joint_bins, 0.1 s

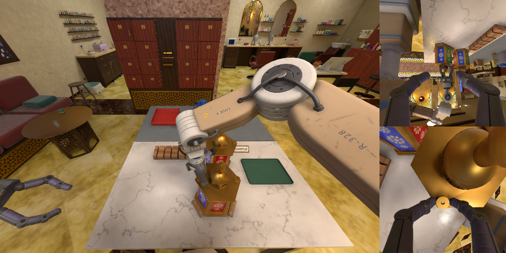R joints 107 -8 -125 89 -62 17 -14, 373 -96 195, 2 -15 -99, -95 -32 2, 23, tips 0 -20 146, 0 20 147. L joints 69 90 -74 110 -54 46 -51, 304 328 320, 9 -82 -57, 99 11 0, 49, tips 0 33 146, 0 -32 147. Torso joints 621. Base. Camera 101 -10 702, 77 -12 -63, -15 -99 0

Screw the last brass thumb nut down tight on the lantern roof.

128 128 128 127 128 129 129 10 128 135 125 128 118 123 128 128 128 128 128 128 128 100 128 128 128 128 128 128 128 128 128 128
